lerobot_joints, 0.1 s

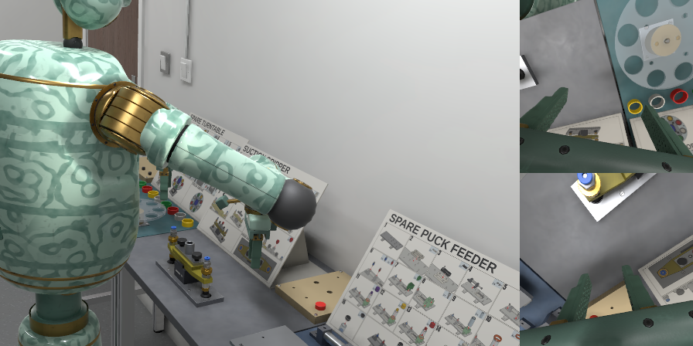R joints 60 46 -79 111 95 -103 131, 394 -199 114, 0 0 -100, 57 82 0, 43. L joints 96 46 -118 105 105 -76 42, 436 242 147, 0 0 -100, 63 78 0, 100. Torso joints 408. Base. Camera -520 -1181 741, 65 70 -30, 75 -66 7
{"right_j1.pos": 59.7, "right_j2.pos": 45.7, "right_j3.pos": -78.6, "right_j4.pos": 111.1, "right_j5.pos": 95.5, "right_j6.pos": -103.2, "right_j7.pos": 130.8, "right_grip.pos": 39, "left_j1.pos": 96.1, "left_j2.pos": 46.4, "left_j3.pos": -117.8, "left_j4.pos": 105.2, "left_j5.pos": 105.2, "left_j6.pos": -75.8, "left_j7.pos": 42.3, "left_grip.pos": 91, "t1.pos": 407.7, "forward.pos": 0.0, "left.pos": 0.0, "turn_left.pos": 0.0}

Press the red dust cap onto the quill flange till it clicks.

{"right_j1.pos": 57.5, "right_j2.pos": 48.8, "right_j3.pos": -74.9, "right_j4.pos": 104.2, "right_j5.pos": 94.4, "right_j6.pos": -99.7, "right_j7.pos": 128.1, "right_grip.pos": 39, "left_j1.pos": 96.2, "left_j2.pos": 46.5, "left_j3.pos": -117.8, "left_j4.pos": 105.2, "left_j5.pos": 105.2, "left_j6.pos": -75.8, "left_j7.pos": 42.4, "left_grip.pos": 91, "t1.pos": 407.3, "forward.pos": 0.0, "left.pos": 0.0, "turn_left.pos": 0.0}
